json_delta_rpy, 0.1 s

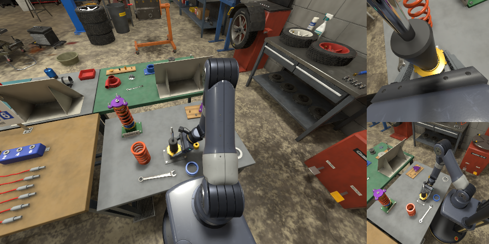R 384 84 80, 7 74 -67, 100 -10 1, 81. Base. Head -16 52. Camera 13 132 802, 60 -17 -78, -27 -96 0

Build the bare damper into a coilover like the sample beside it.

{"arm": {"position": {"x": -0.6, "y": 0.6, "z": -0.1}, "rotation": {"roll": 0.1, "pitch": 0.2, "yaw": -8.3}, "grip": 0.65}}
